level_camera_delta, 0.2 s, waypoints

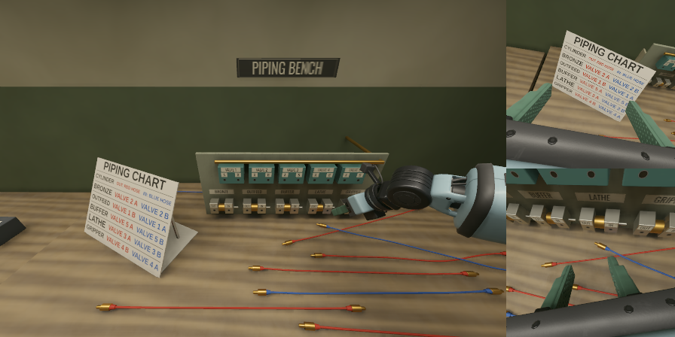R 288 381 403, -21 82 54, 94 1 34, 50. L -516 151 189, 9 55 83, 99 1 -11, 110. Base. Camera 1403, 0 49 87, 100 0 0

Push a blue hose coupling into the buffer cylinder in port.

R500534539500500500500 L500501500500500500500 B500500500
